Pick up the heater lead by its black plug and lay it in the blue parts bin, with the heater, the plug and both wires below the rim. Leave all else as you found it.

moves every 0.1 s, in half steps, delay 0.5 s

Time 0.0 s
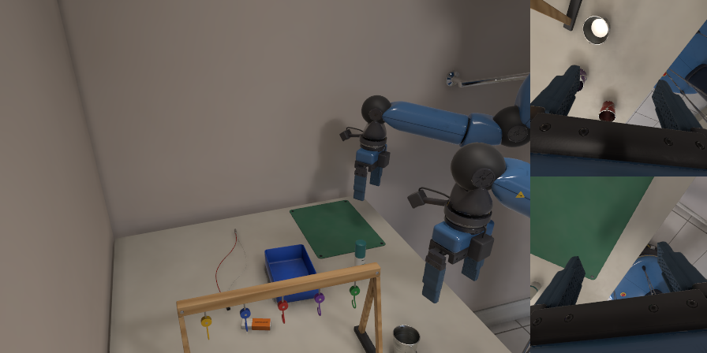C527 R563656525495600499559504581094e642603504 L574638406497600501585502552094e651604392

hold
B501499504
B505496513
R500500500 L500500500 B511492525
B516488537
B520484548
B524482557
B528480565
B530478570
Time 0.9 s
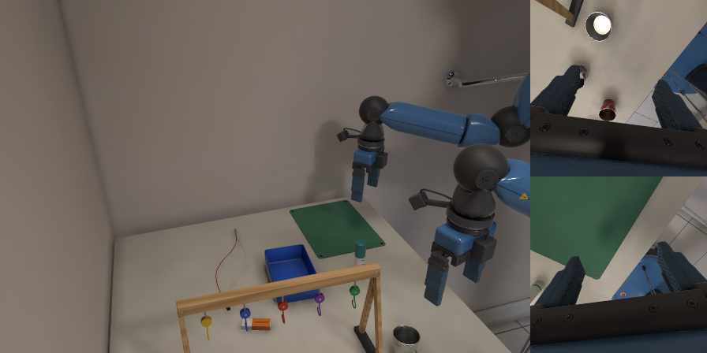C527 R558655521495600499555504583094e637603503 L574637402496600501583503556094e650604392

B531477574
B532478575
B531478574
B530479571
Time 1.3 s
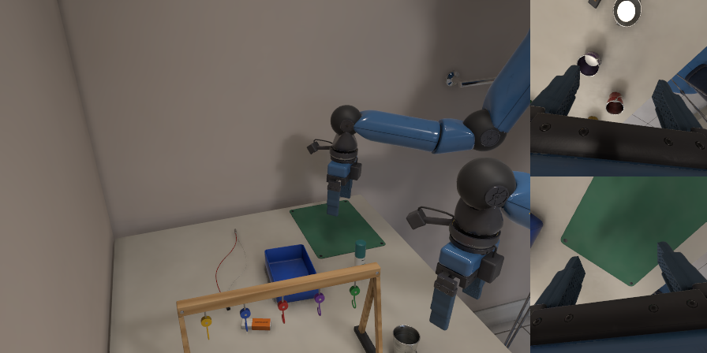C527 R534656502495600498541504591094e617603498 L570638388497600500572503569094e648604390

B527480565
B524482557
B520485549
B516488538
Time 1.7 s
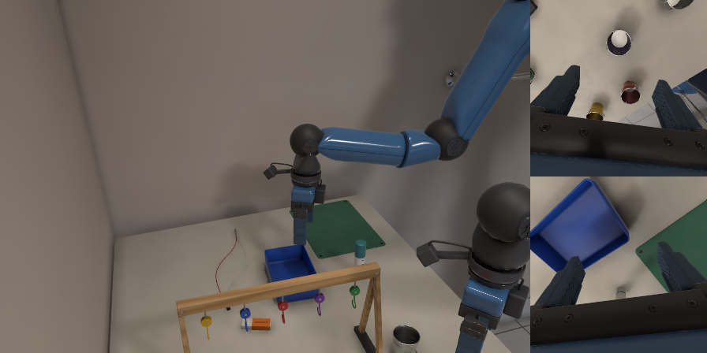C527 R510656471496600497519504598094e591603485 L571638368497600499555502584094e646604388

B510492526
B505496513
hold
hold
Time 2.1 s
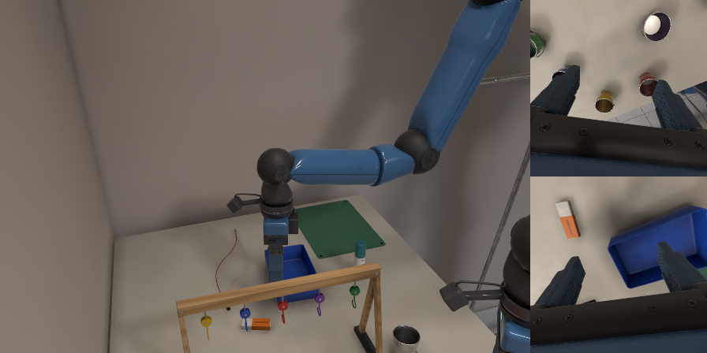C527 R497656446497600497502503600094e576603475 L574638354497600499540502592094e645604386

hold
hold
hold
hold
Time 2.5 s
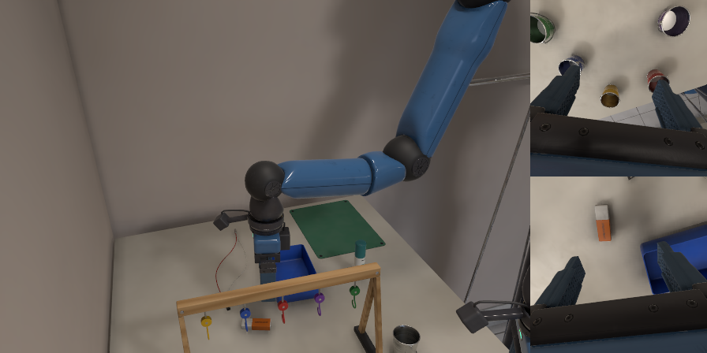C527 R493656435497600497496503600094e569603467 L576638348497600499534502594094e645604385

hold
hold
R501498502500502500491
R492502502501508504500
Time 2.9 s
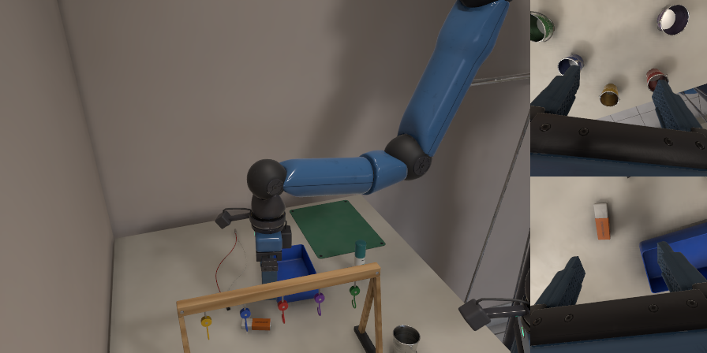C527 R493656435497600496496504600094e569603467 L576638348497600499534502594094e645604385

R482504503504516507471
R474506503506522509500
R470508504504528509471
R468508504505532511500
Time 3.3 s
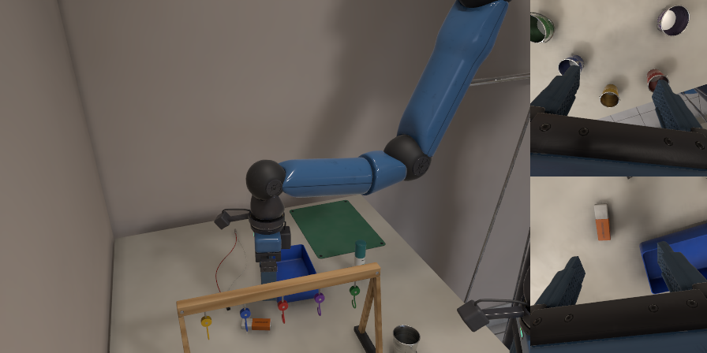C527 R493656435497600496496504600094e569603467 L576638348497600499534502594094e645604385

R467508507507532513485
R464508505507532513500
R464506505508534514495
R466508505508534514500
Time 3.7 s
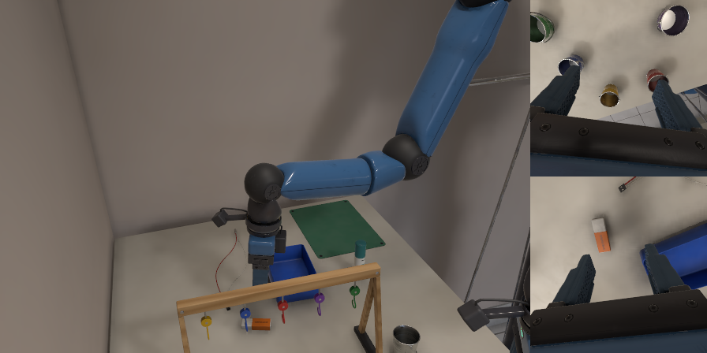C527 R488657436491600501513500599050e567602466 L576638348497600499534502594094e645604385

R468510504507534513495
R471510508507532513500
R475512507505532513500
R481518507505532513500
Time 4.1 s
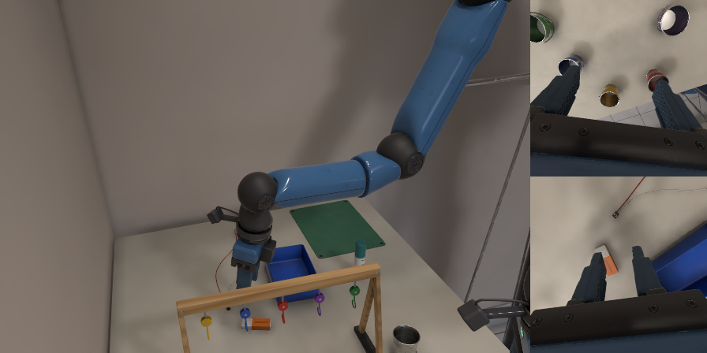C527 R481659437484598508534498594031e564601465 L576638348497600499534502594094e645604385

R487520507507532513500
R495520505507528511500
R497518503504522509500
R499514504503516505500
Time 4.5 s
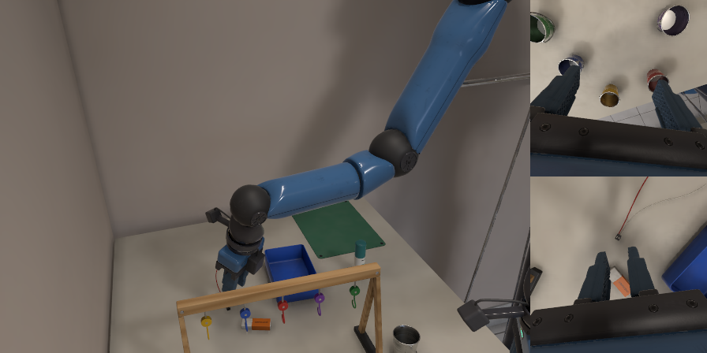C527 R474662438478596519557497582025e560598461 L576638348497600499534502594094e645604385

R499506502501510504500
R501502502501504502500
hold
hold
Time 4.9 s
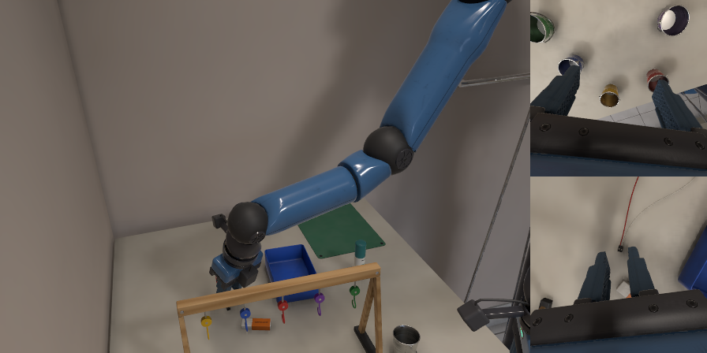C527 R472667440475592530576499565025e556594457 L576638348497600499534502594094e645604385

hold
R497512503
R494524508
R492528510
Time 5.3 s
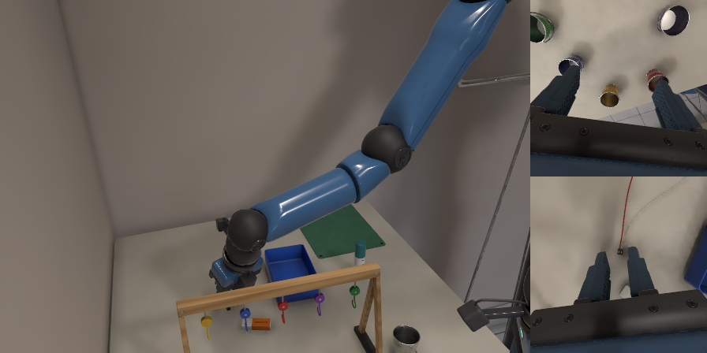C527 R472668440475591532579500561025e555593457 L576638348497600499534502594094e645604385

R492530510
R492526510
R493520506500502500474
R497512503
R499506502
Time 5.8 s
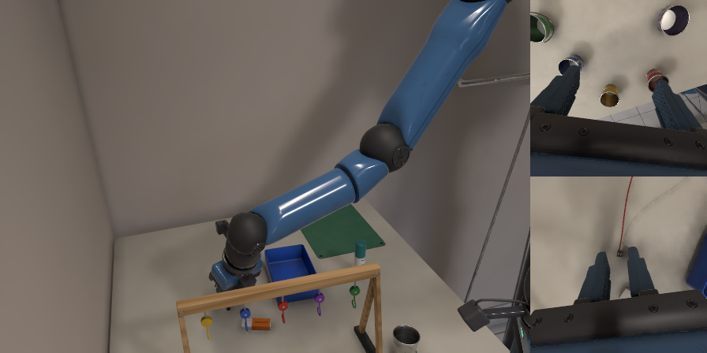C527 R471671441475591532579500562025e554592456 L576638348497600499534502594094e645604385

R501504502
hold
hold
hold
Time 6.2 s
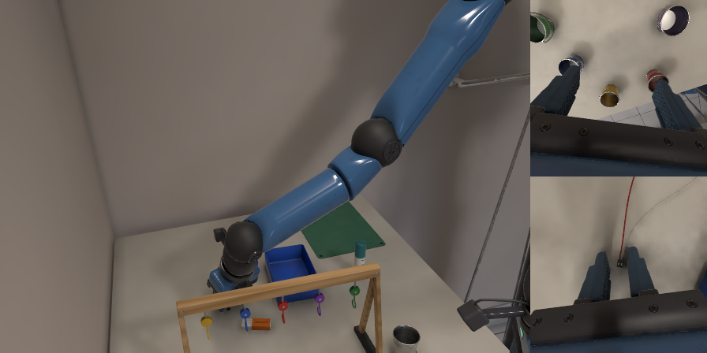C527 R469677443476591533579500561025e548588455 L576638348497600499534502594094e645604385

hold
hold
R506480500499500502500
R513456501497500505500
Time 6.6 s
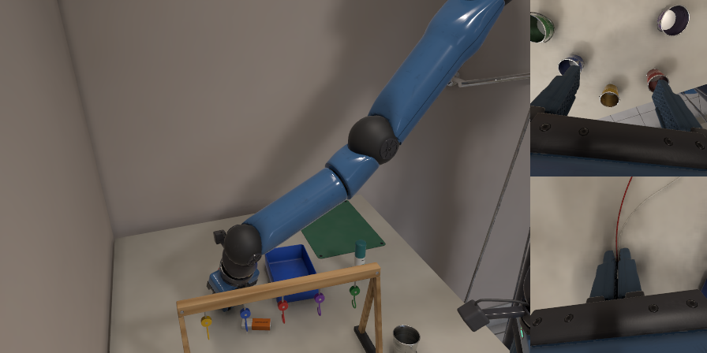C527 R469677443475591533579500561007e548587455 L576638348497600499534502594094e645604385

R521440503494502508500
R528430503492504510500
R535420505491506513500
R538410504489508513500
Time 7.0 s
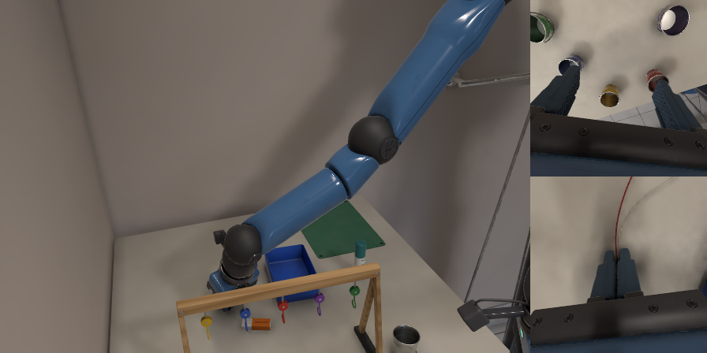C527 R469678443475591533579500561007e548587455 L576638348497600499534502594094e645604385

R542404503488508516500
R543402505486508516500
R545402505486508516500
R544404501486508518500
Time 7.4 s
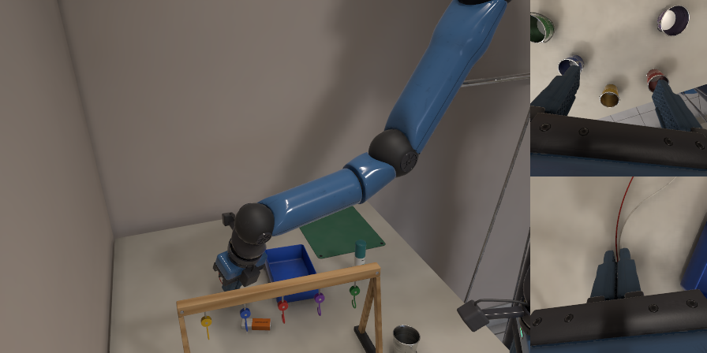C527 R474663444469591528580509559007e565601463 L576638348497600499534502594094e645604385

R545406497486508518500
R545408490486508516500
R544412480486508516500
R546416469486508516500
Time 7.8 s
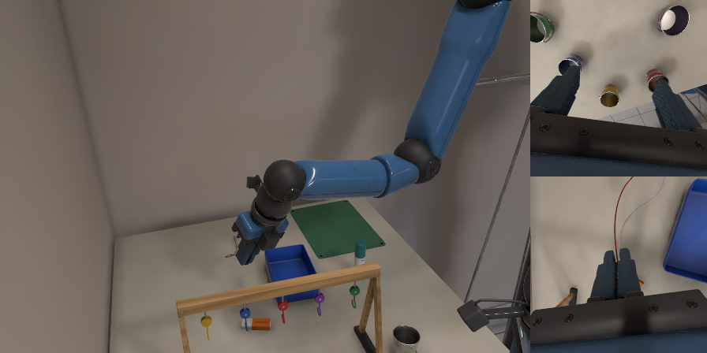C527 R483642445460589521581525553007e578607469 L576638348497600499534502594094e645604385

R546422461485508514500
R547424457485508514500
R546426455485506514500
R547428457485506514500
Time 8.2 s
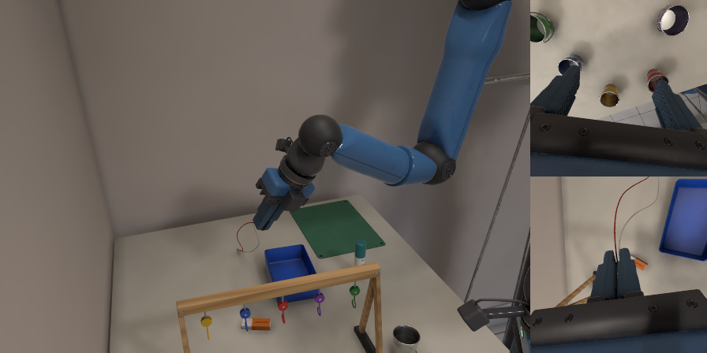C527 R493621443449585514580541544007e585609471 L576638348497600499534502594094e645604385

R543434466485508514500
R540442477487508512500
R533456500490506509500
R525472523491506506500
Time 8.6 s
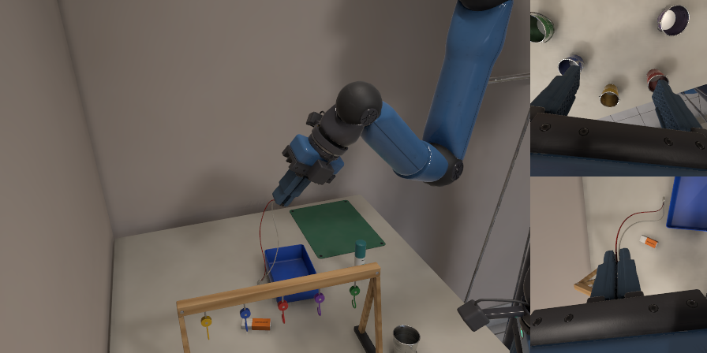C527 R503604434440579508576555535007e587609468 L576638348497600499534502594094e645604385

R515488535495506503500
R509498541498506501500
R505502536
R502502524500502500500
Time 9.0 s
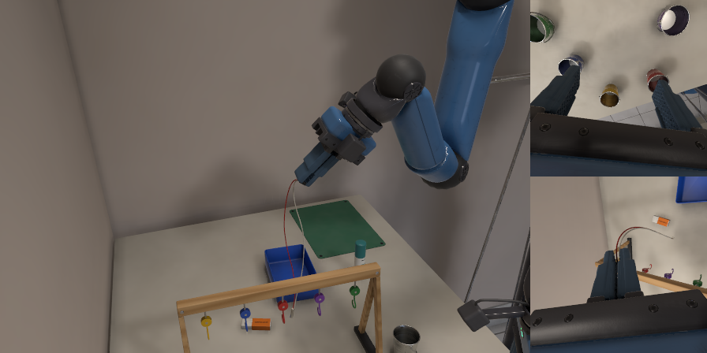C527 R513591428432574503572565525007e588608465 L576638348497600499534502594094e645604385

R501502512500502500500
hold
hold
hold
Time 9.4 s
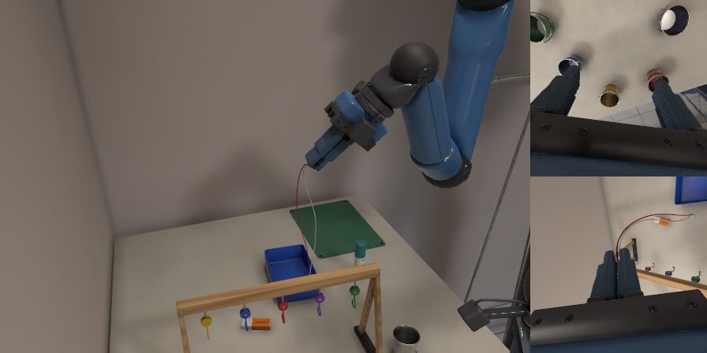C527 R516588435431572503571567520007e590609468 L576638348497600499534502594094e645604385

hold
hold
hold
hold
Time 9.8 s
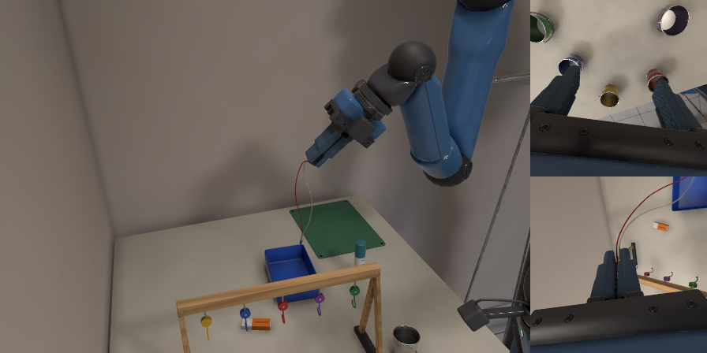C527 R516589438431572504571567519007e591610470 L576638348497600499534502594094e645604385

hold
hold
hold
hold
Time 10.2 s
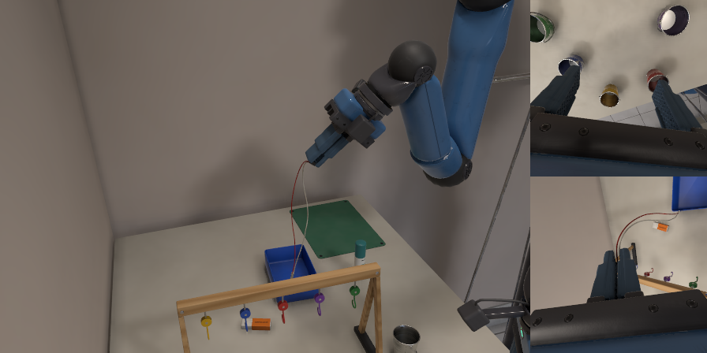C527 R516589438431572504572567519007e591610470 L576638348497600499534502594094e645604385

hold
hold
hold
hold
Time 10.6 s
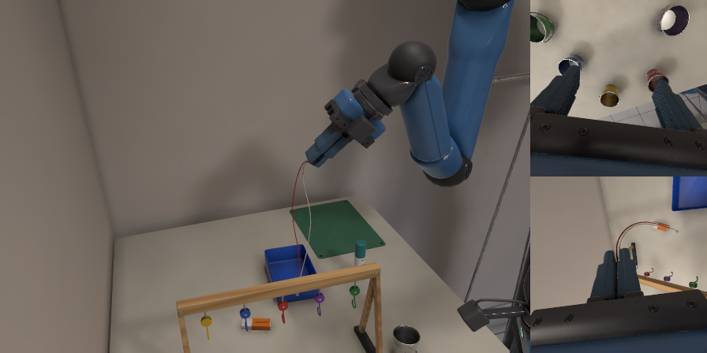C527 R516589438431572504571567519007e591610470 L576638348497600499534502594094e645604385

hold
hold
hold
hold
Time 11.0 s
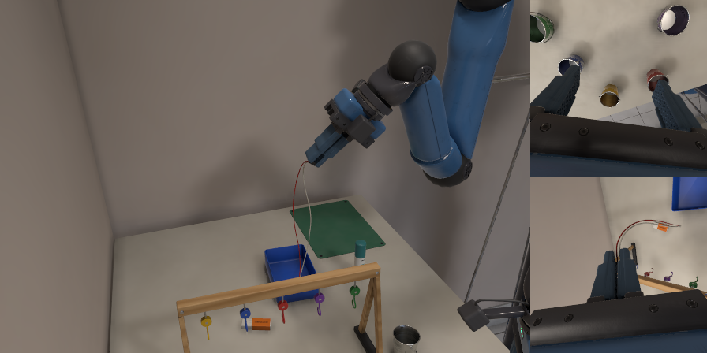C527 R516589438431572504571567519007e591610470 L576638348497600499534502594094e645604385

hold
hold
hold
hold
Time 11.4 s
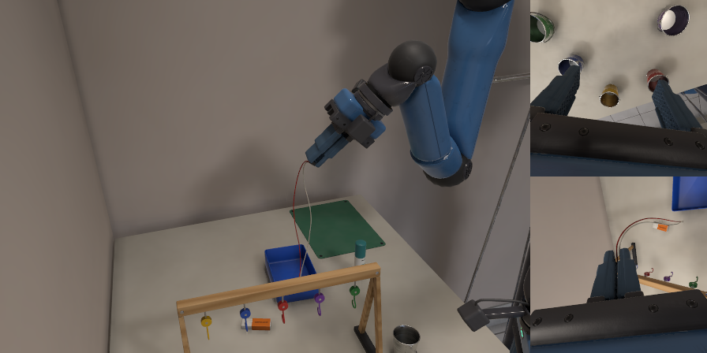C527 R516589438431572504571567519007e591610470 L576638348497600499534502594094e645604385

hold
hold
hold
hold
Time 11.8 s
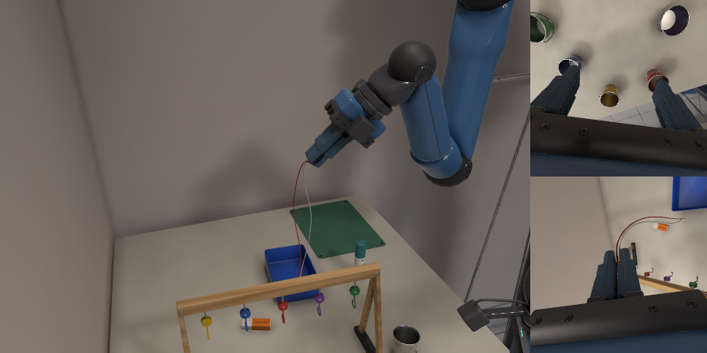C527 R516589438431572504571567519007e591610470 L576638348497600499534502594094e645604385

hold
hold
hold
hold
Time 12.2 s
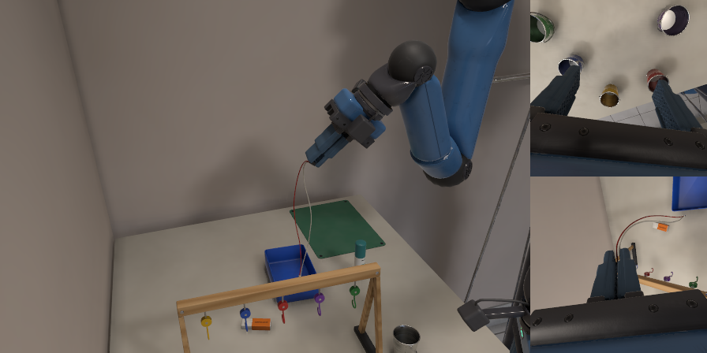C527 R516589438431572504571567519007e591610470 L576638348497600499534502594094e645604385

hold
hold
hold
hold
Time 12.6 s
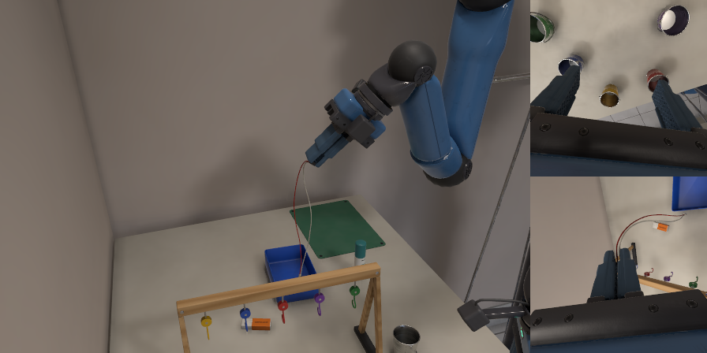C527 R516589438431572504571567519007e591610470 L576638348497600499534502594094e645604385

hold
hold
hold
hold
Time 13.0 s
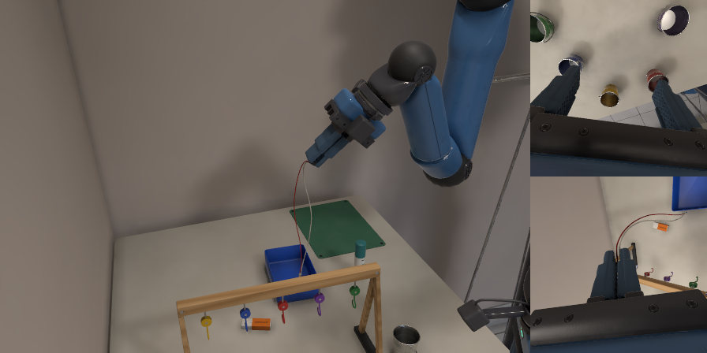C527 R516589438431572504571567519007e591610470 L576638348497600499534502594094e645604385

hold
hold
hold
hold
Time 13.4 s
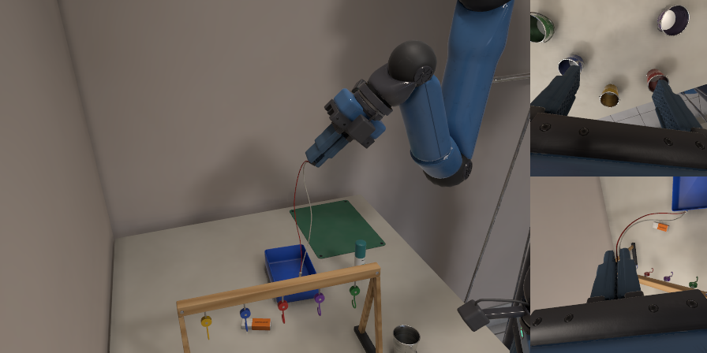C527 R516589438431572504571567519007e591610470 L576638348497600499534502594094e645604385

hold
hold
hold
hold
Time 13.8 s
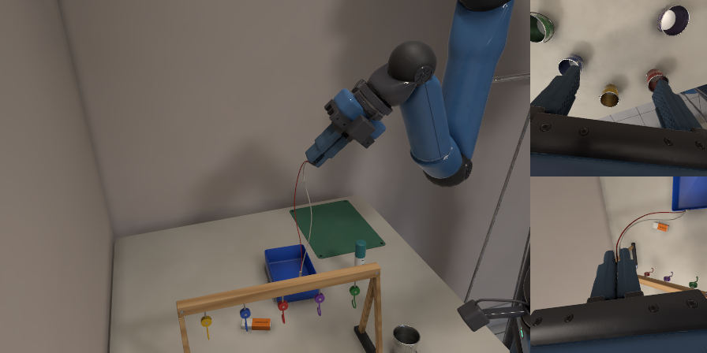C527 R516589438431572504571567519007e591610470 L576638348497600499534502594094e645604385

hold
hold
hold
hold
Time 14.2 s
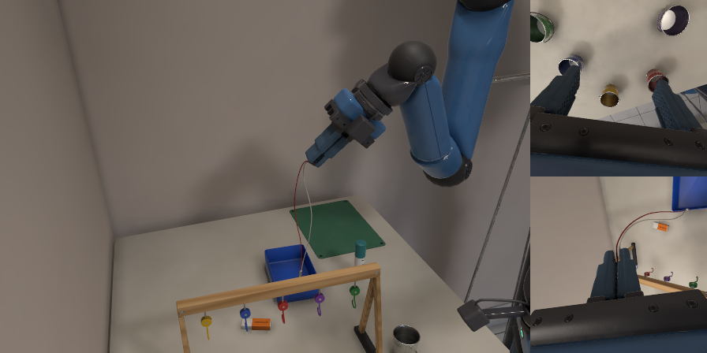C527 R516589438431572504571567519007e591610470 L576638348497600499534502594094e645604385

hold
R501500504
R500504508
R501516512
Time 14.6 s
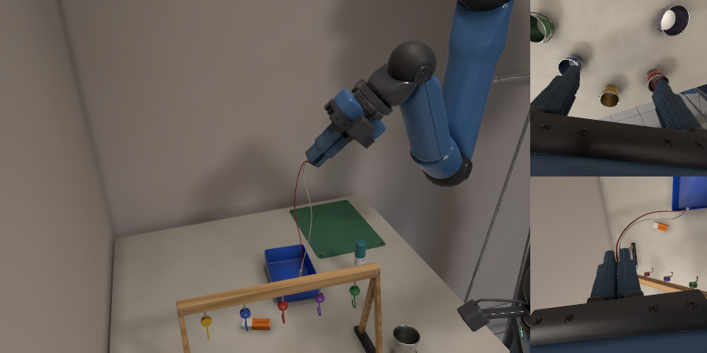C527 R516589438431572504571567519007e591610470 L576638348497600499534502594094e645604385

R501528512
R500546508
R499560504
R499566504500498500500
R497568505499498498500
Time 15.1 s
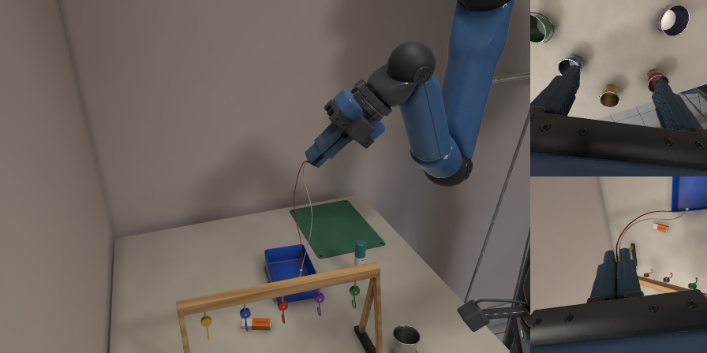C527 R516590440431572504572567519007e593610472 L576638348497600499534502594094e645604385

R491570504501500496500
R483572505500500494500
R476574504502498491500
R474572503502498491500
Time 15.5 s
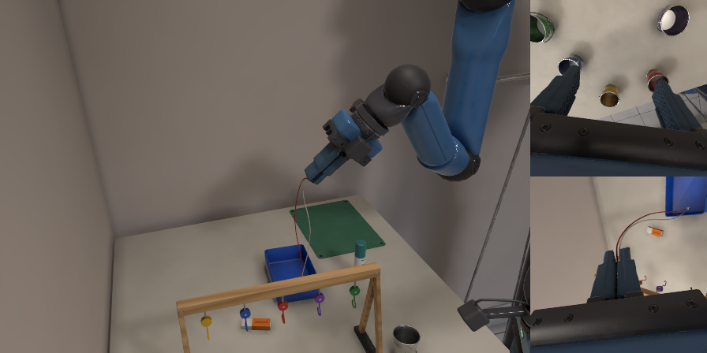C527 R516603441431572504572567519007e602611480 L576638348497600499534502594094e645604385

R472572503500498492500
R472572503497498490500
R471572501495494489500
R471570501491490488500
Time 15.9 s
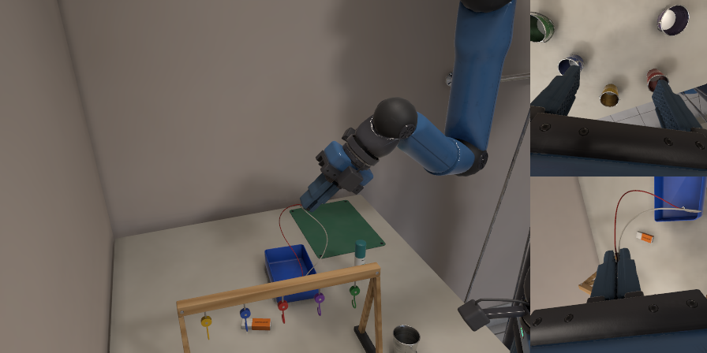C527 R512619442435576504575563520007e606611484 L576638348497600499534502594094e645604385

R471570501488490487500
R469570500488492487500
R465566501490492486500
R465560501492494486500
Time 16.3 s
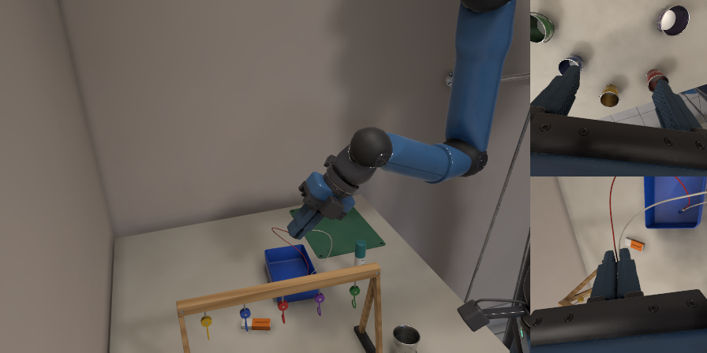C527 R506635442441580501579558521007e605611483 L576638348497600499534502594094e645604385

R472554503494498485500
R483548507498502484500
R506534515502506485500
R526524522505510486500
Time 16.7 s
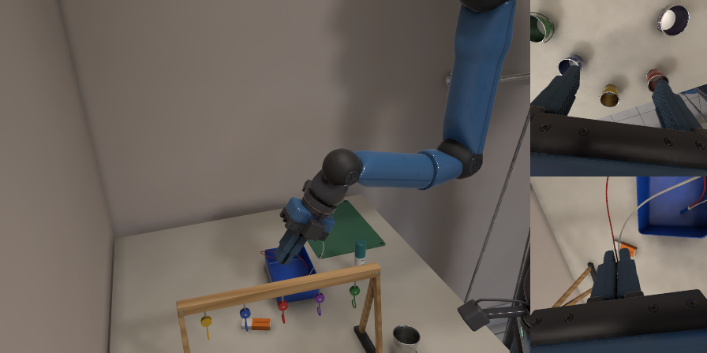C527 R499651443450586490583551522007e600611480 L576638348497600499534502594094e645604385

R537520523505512488500
R539522523505512488500
R527528516504508491500
R515536509501504496500
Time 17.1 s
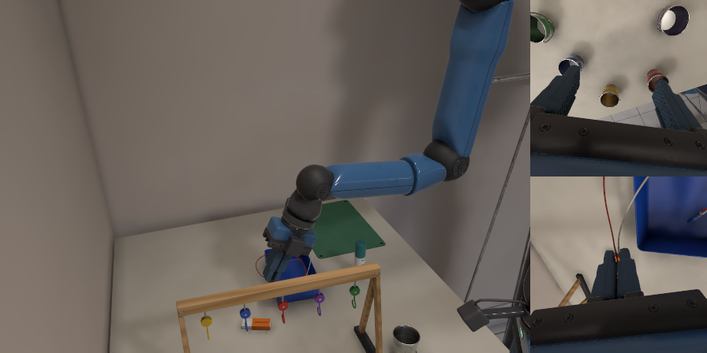C527 R494661444459590488588543520007e594610478 L576638348497600499534502594094e645604385

R505540505
R502540501
R502528499
R502516499
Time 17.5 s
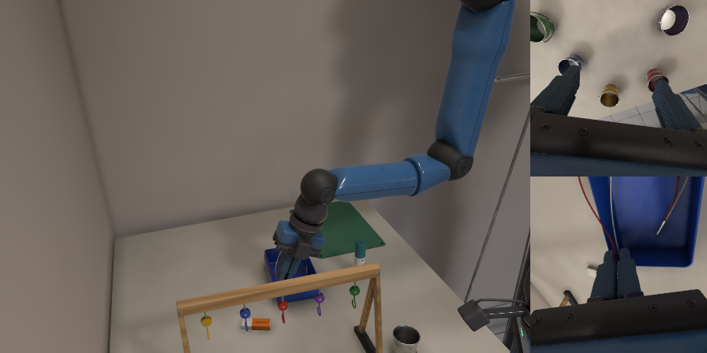C527 R502667449467594495593533514007e597611479 L576638348497600499534502594094e645604385

R500508500
hold
hold
hold
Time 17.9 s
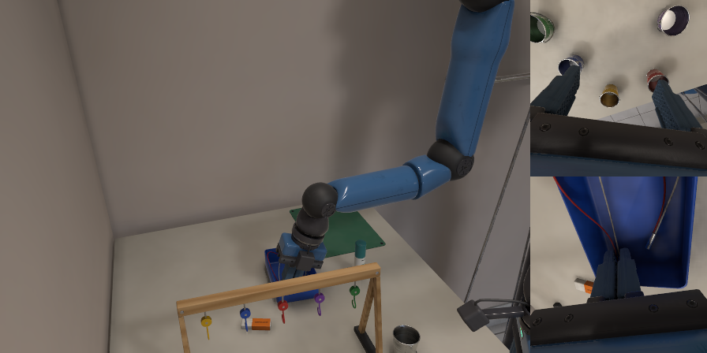C527 R503675449468595495594533513007e597611479 L576638348497600499534502594094e645604385

hold
hold
hold
R500498500500500500510
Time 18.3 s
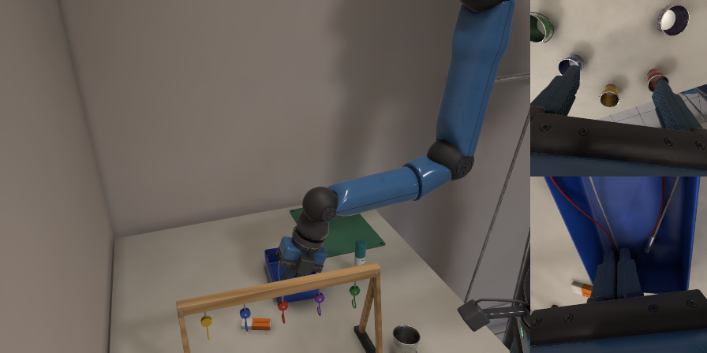C527 R503676449468594495594533513007e597611479 L576638348497600499534502594094e645604385

R500500500500500500509
hold
hold
hold
